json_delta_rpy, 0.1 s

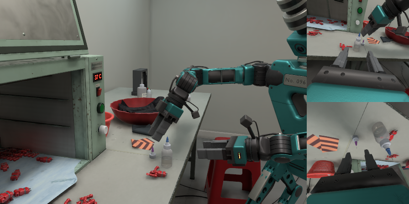R 615 -181 836, 52 -11 -85, 22 98 0, 41. L 541 -5 833, 57 -79 -21, -81 -58 0, 56. Camera 1035 559 1150, -47 -85 -23, -88 48 1

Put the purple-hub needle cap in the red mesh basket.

{"right": {"position": {"x": 2.4, "y": -0.5, "z": -2.0}}, "left": {"position": {"x": -2.6, "y": 3.4, "z": 2.0}}}
